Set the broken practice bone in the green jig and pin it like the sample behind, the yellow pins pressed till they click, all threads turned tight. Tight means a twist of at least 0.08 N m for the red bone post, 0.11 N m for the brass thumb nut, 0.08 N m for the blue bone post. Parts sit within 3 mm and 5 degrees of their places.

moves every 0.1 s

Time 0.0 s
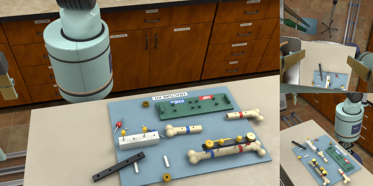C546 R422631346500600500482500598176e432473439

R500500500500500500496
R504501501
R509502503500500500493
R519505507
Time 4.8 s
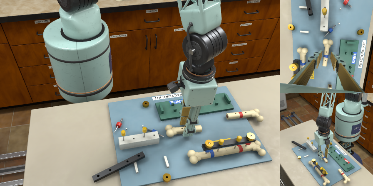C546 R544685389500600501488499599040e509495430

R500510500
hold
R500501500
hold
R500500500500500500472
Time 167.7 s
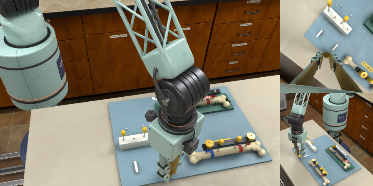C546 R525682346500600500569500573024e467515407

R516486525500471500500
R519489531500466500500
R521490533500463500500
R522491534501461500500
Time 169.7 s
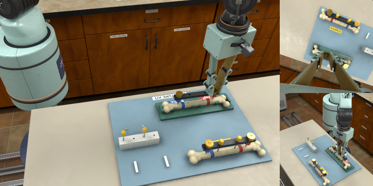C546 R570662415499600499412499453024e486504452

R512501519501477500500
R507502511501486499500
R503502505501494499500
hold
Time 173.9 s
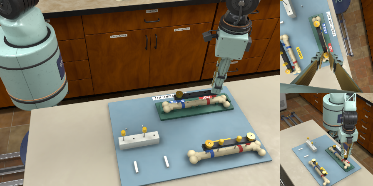C546 R574667421500600500531500595024e490506454

R500500500500540500500
R500500500500541500500
R500500500500541500500
R500500500500541500500
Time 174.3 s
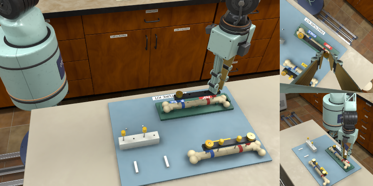C546 R574667421500600500580500560024e490506454

R500500500500540500500
R500500500500540500500
R500500500500540500500
R500499500500541500500
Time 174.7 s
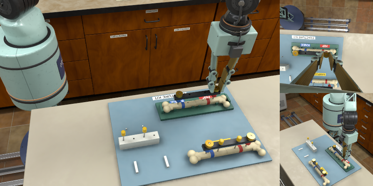C546 R574667421500600500600500503024e490506454

R500499500500541500500
R500500500500541500500
R500500500500541500500
R500499500500540500500
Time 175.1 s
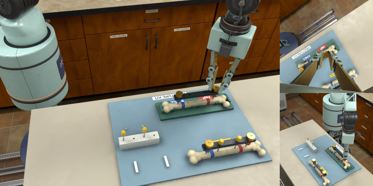C546 R574667421500600500587500451024e490506454

R500499500500540500500
R500499500500541500500
R500500500500541500500
R500500500500541500500
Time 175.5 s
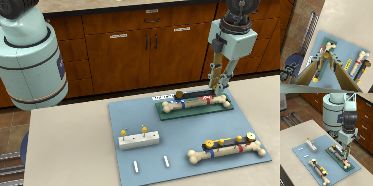C546 R574667421500600500537500407024e490506454

R500500500500540500500
R500499500500540500510
R500499500500531500509
R500499500500515500500
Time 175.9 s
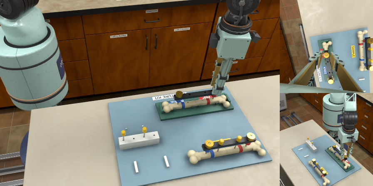C546 R574667421500600500487500401035e490506454

hold
hold
R500501500500489500500
R500501500500472500500
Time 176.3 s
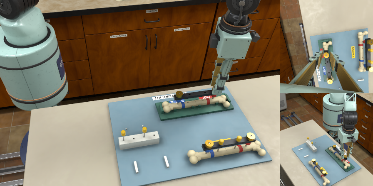C546 R574667421500600500498500400034e490506454

R500500500500461500500
R500499500500459500500
R500500500500459500500
R500500500500459500500
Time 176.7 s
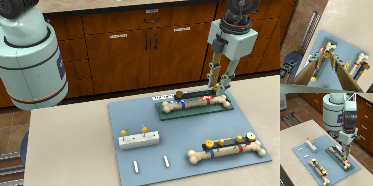C546 R574667421500600500556500417034e490506454

R500500500500459500500
R500500500500459500500
R500500500500459500500
R500500500500459500500
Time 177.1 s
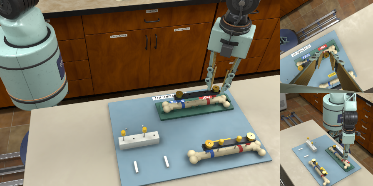C546 R574667421500600500594500465034e490506454

R500500500500459500500
R500500500500459500500
R500500500500459500500
R500500500500459500500
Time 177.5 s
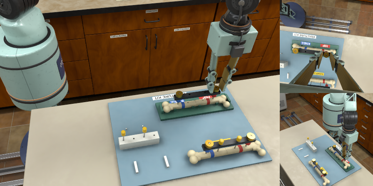C546 R574667421500600500597500526034e490506454

R500500500500459500500
R500500500500459500500
R500500500500459500500
R500500500500459500500
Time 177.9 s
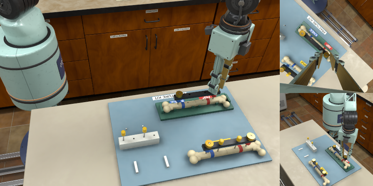C546 R574667421500600500564500577034e490506454

R500500500500459500500
R500500500500459500500
R500500500500459500500
R500500500500459500500
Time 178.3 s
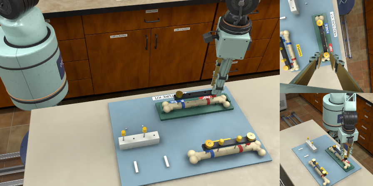C546 R574667421500600500507500600034e490506454

R500500500500459500500
R500500500500459500500
R500500500500459500500
R499500500500459500500
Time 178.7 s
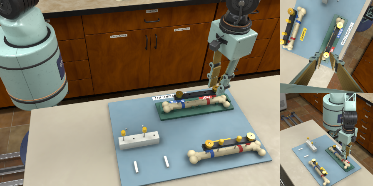C546 R574667421500600500448500585034e490506454

R500500500500459500500
R500500500500459500500
R500500500500459500500
R500500500500459500500
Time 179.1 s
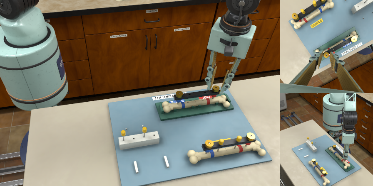C546 R574667421500600500408500539034e490506454

R500500500500459500500
R500500500500459500500
R500500500500459499500
R500500500500459499500
